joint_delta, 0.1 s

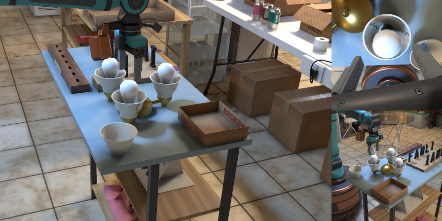R joints 0 4 93 0 82 170, 700 0 197, 0 0 -100, 17 -99 0, 81. Camera 261 -1155 726, 39 79 -47, 91 -42 5

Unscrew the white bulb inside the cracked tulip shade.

R500500506500494498500
